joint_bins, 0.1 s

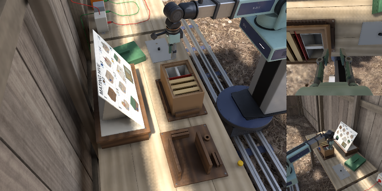R joints -12 100 78 78 0 -100 11, 645 124 183, 0 1 -100, 2 -100 -1, 34. Torso joints 638. Camera 919 1073 987, -7 -66 -75, -98 18 -7

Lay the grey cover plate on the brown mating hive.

137 127 127 127 128 129 119 91 128
